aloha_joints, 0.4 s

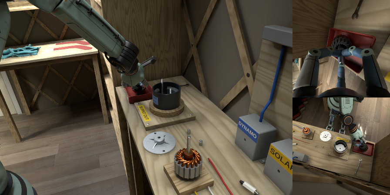R joints -19 13 115 76 31 65, 449 308 70, 27 68 -69, -25 -64 -73, 2, tips 0 -9 132, 8 5 133, -8 5 133. Torso joints 151. Base. Camera 286 -496 442, 21 85 -48, 96 -27 -6
[-0.339, 0.221, 2.005, 1.327, 0.549, 1.135, 0.02, 0.000, -0.009, 0.132, 0.008, 0.005, 0.133, -0.008, 0.005, 0.133, 0.151, 0.000, 0.000, 0.000]

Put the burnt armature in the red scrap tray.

[-0.338, 0.220, 2.006, 1.327, 0.551, 1.133, 0.00, 0.000, 0.000, 0.125, -0.009, -0.003, 0.119, 0.009, -0.002, 0.119, 0.151, 0.000, 0.000, 0.000]
